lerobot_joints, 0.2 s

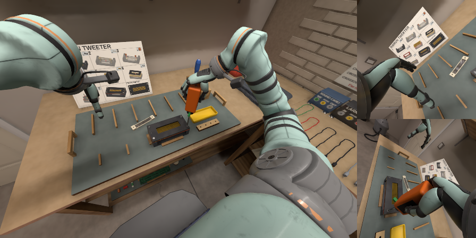R joints 30 67 15 130 131 -116 46, 378 -274 239, 0 1 -100, 71 71 1, 36, tips 13 14 104, 17 63 105, 3 63 105. L joints 110 45 -73 112 108 -110 127, 466 15 258, 0 0 -100, -100 0 0, 81, tips 13 10 103, 18 -89 104, 3 -90 105. Torso joints 235. Base. Camera 130 -42 515, 52 -37 -77, -51 -86 7
{"right_j1.pos": 30.3, "right_j2.pos": 66.7, "right_j3.pos": 15.1, "right_j4.pos": 130.4, "right_j5.pos": 131.4, "right_j6.pos": -115.7, "right_j7.pos": 45.5, "right_grip.pos": 44, "right_thumb_x.pos": 13.4, "right_thumb_y.pos": 14.3, "right_thumb_z.pos": 104.1, "right_index_x.pos": 17.3, "right_index_y.pos": 62.9, "right_index_z.pos": 105.1, "right_middle_x.pos": 3.0, "right_middle_y.pos": 62.6, "right_middle_z.pos": 104.7, "left_j1.pos": 109.6, "left_j2.pos": 45.0, "left_j3.pos": -72.6, "left_j4.pos": 112.3, "left_j5.pos": 107.8, "left_j6.pos": -110.2, "left_j7.pos": 126.8, "left_grip.pos": 100, "left_thumb_x.pos": 12.7, "left_thumb_y.pos": 10.3, "left_thumb_z.pos": 103.3, "left_index_x.pos": 17.8, "left_index_y.pos": -89.0, "left_index_z.pos": 104.3, "left_middle_x.pos": 3.4, "left_middle_y.pos": -89.5, "left_middle_z.pos": 105.2, "t1.pos": 235.0, "forward.pos": 0.0, "left.pos": 0.0, "turn_left.pos": 0.0}

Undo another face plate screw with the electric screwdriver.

{"right_j1.pos": 30.7, "right_j2.pos": 67.0, "right_j3.pos": 14.7, "right_j4.pos": 130.0, "right_j5.pos": 131.6, "right_j6.pos": -115.6, "right_j7.pos": 45.4, "right_grip.pos": 26, "right_thumb_x.pos": 14.5, "right_thumb_y.pos": 43.5, "right_thumb_z.pos": 95.3, "right_index_x.pos": 17.0, "right_index_y.pos": 43.6, "right_index_z.pos": 100.3, "right_middle_x.pos": 3.5, "right_middle_y.pos": 52.9, "right_middle_z.pos": 102.3, "left_j1.pos": 109.7, "left_j2.pos": 44.9, "left_j3.pos": -72.6, "left_j4.pos": 112.0, "left_j5.pos": 107.9, "left_j6.pos": -110.2, "left_j7.pos": 126.7, "left_grip.pos": 100, "left_thumb_x.pos": 12.7, "left_thumb_y.pos": 10.3, "left_thumb_z.pos": 103.3, "left_index_x.pos": 17.8, "left_index_y.pos": -89.0, "left_index_z.pos": 104.3, "left_middle_x.pos": 3.4, "left_middle_y.pos": -89.5, "left_middle_z.pos": 105.2, "t1.pos": 234.5, "forward.pos": 0.0, "left.pos": 0.0, "turn_left.pos": 0.0}
